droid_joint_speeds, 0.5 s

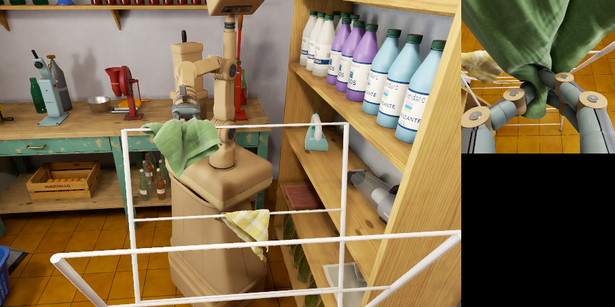R joints 72 -12 101 26 58 22, 271 -291 1091, 68 -48 -56, -58 -82 0, 0, tips 0 -7 120, 10 6 124, -10 9 122. Torso joints 316. Camera 903 -681 1453, -66 57 -48, 65 76 0

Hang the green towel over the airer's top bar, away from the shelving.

[-0.05, 0.03, 0.09, 0.09, -0.17, 0.00, 1.00, 0.000, 0.000, 0.000, 0.000, 0.000, 0.000, 0.000, 0.000, 0.000, 0.000]
